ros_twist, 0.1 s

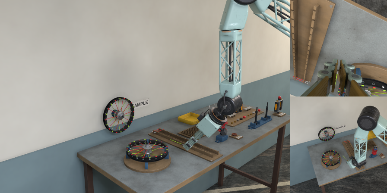R 755 -48 83, 50 -36 -79, 43 89 -13, 6. Base. Camera 802 1319 733, 12 -95 -28, -99 -12 0

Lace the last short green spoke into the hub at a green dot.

twist: {linear: {x: -0.035, y: 0.123, z: 0.006}, angular: {x: 0.15, y: 0.67, z: 1.01}}
gripper: {position: 0.000}
cmd_vel: {linear: {x: 0.000, y: 0.000}, angular: {z: 0.00}}
